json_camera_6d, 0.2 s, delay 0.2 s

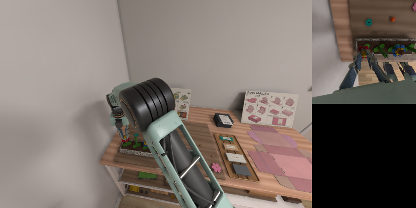R -205 205 679, 0 82 58, 99 -6 9, 19. Base. Camera 719, 0 -82 -58
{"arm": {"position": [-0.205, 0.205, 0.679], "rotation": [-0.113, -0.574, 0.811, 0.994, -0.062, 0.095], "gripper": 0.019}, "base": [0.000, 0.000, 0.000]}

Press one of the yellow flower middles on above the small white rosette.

{"arm": {"position": [-0.205, 0.212, 0.684], "rotation": [-0.104, -0.576, 0.811, 0.995, -0.062, 0.084], "gripper": 0.012}, "base": [0.000, 0.000, 0.000]}
